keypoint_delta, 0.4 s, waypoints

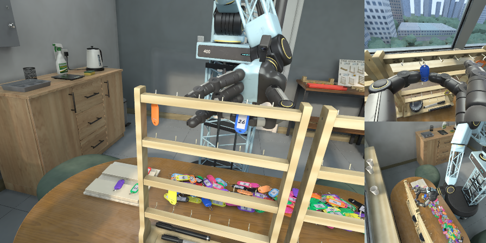R 115 146 381, -43 35 -83, -89 0 46, 16, tips 0 -22 158, 30 100 174, 0 17 160, -30 101 173. Camera 1227, 1 37 93, 100 -4 0

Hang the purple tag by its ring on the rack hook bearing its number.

R500500500510500496491500506t500496500i500517488m500506500r500517488
